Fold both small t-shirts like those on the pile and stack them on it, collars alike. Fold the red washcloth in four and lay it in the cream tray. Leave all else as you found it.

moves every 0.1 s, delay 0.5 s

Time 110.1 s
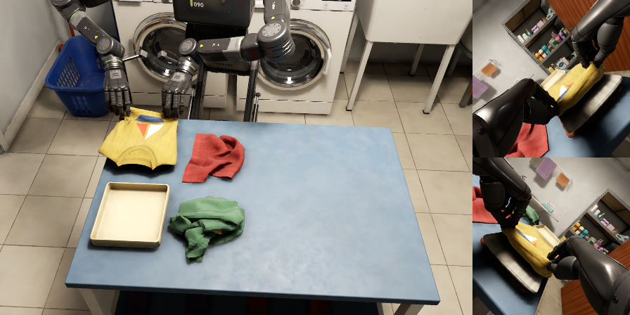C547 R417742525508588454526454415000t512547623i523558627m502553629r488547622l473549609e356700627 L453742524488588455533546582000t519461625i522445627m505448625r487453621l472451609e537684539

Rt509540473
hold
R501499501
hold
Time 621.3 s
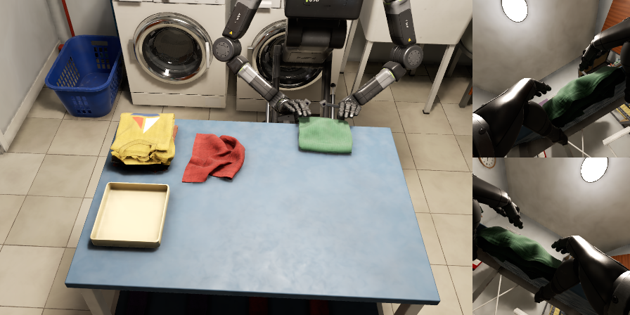C547 R568763535519516403508401486096t515488623i521606624m504606625r488607622l472604602e500747627 L601763533471515405509599513096t515512623i521395624m504394625r487393622l473399604e677748620

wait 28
R500500497 L500499498
R500500495 L500499495
R500499493 L500499493
R500499494 L500500494
R500499496 L500500496
hold
hold
hold
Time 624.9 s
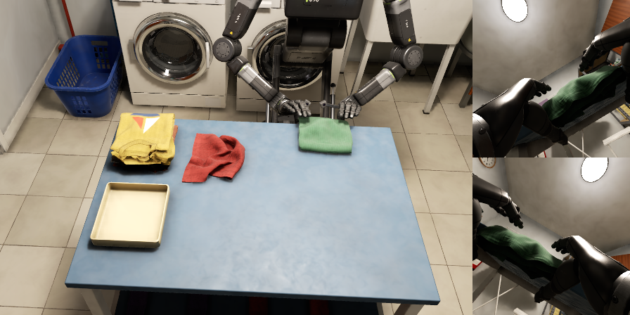C547 R567763533519516403508401486096t515488623i521606624m504606625r488607622l472604602e500747627 L601763532471515405509599513096t515512623i521395624m504394625r487393622l473399604e677748619

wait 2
Rt500507502i500493502m500497500r500497500l500498501 Lt500493501i500503501m500504500r500502500l499504502
Rt500510502i500490502m500495500r500495500l500496502 Lt500491501i500505501m500506500r500505500l499505503
Rt500508501i500492501l500496502 Lt500492501i500505501m500506500l500505503
Rt500504500i500496500m500495500r500496500l500495502 Lt500494500m500506500r500504500l500505502
